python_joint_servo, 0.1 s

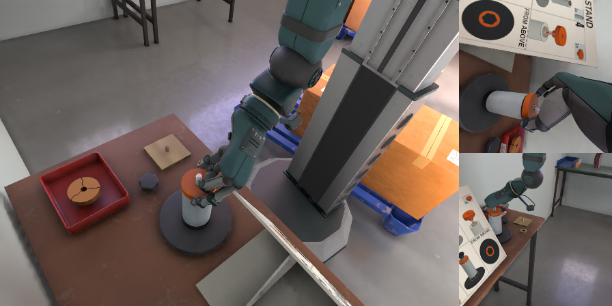R joints -13 68 108 -49 -53, 603 107 934, 51 -37 -77, 61 79 2, 34, tips 15 12 124, 15 78 125, 6 45 63. Torso joints 881. Camera 749 328 1329, -43 -49 -76, -83 55 12
arm.servo_j([-0.226, 1.192, 1.891, -0.860, -0.920])
arm.gripper.move(0.034)
arm.move_thumb(0.015, 0.012, 0.124)
arm.move_index(0.015, 0.078, 0.125)
arm.move_middle(0.006, 0.045, 0.063)
torso.move(0.881)

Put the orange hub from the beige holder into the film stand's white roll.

arm.gripper.move(0.019)
arm.move_thumb(0.017, 0.023, 0.123)
arm.move_index(0.016, 0.068, 0.124)
